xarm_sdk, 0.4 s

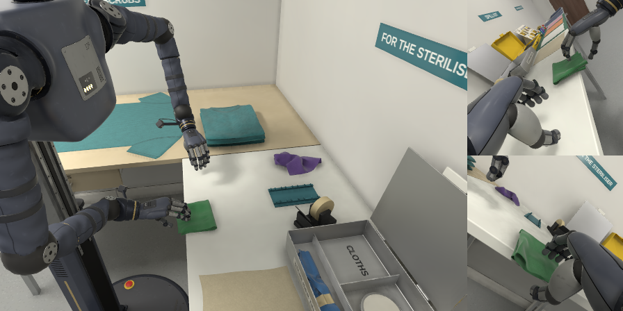R 256 61 864, 54 16 -83, 79 24 56, 57, tips 15 11 124, 21 82 125, 4 83 125, -13 83 122, -28 85 109. L 277 296 918, 16 -30 -94, -44 83 -34, 57, tips 15 -11 125, 21 -83 125, 4 -83 126, -13 -83 122, -28 -86 109. Base. Camera 496 -663 1611, -6 83 -56, 100 6 -1
right.set_servo_cartesian([255.8, 60.8, 864.2, 145.7, 0.2, 106.4])
right.set_gripper_position(503)
right.move_thumb(15.0, 10.8, 124.1)
right.move_index(20.9, 82.4, 125.1)
right.move_middle(4.0, 82.8, 125.1)
right.move_ring(-12.5, 83.3, 122.0)
right.move_little(-27.6, 85.2, 109.0)
left.set_servo_cartesian([276.9, 296.1, 917.9, -160.1, 0.1, -152.2])
left.set_gripper_position(506)
left.move_thumb(15.1, -10.8, 124.6)
left.move_index(21.2, -82.9, 125.3)
left.move_middle(4.0, -83.1, 125.5)
left.move_ring(-12.7, -83.1, 121.7)
left.move_little(-27.8, -85.7, 109.4)
base.move(0.0, 0.0, 0.0)

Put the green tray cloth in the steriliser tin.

right.set_servo_cartesian([264.0, 64.4, 852.9, 140.3, 0.2, 108.2])
right.set_gripper_position(502)
right.move_thumb(15.0, 10.4, 124.1)
right.move_index(20.8, 82.1, 125.1)
right.move_ring(-12.5, 83.5, 122.0)
right.move_little(-27.6, 85.3, 109.0)
left.set_servo_cartesian([277.0, 296.1, 917.9, -160.1, 0.1, -152.2])
left.set_gripper_position(510)
left.move_thumb(15.1, -10.6, 124.6)
left.move_index(21.2, -82.6, 125.3)
left.move_ring(-12.7, -83.0, 121.7)
base.move(0.1, 0.0, 0.0)
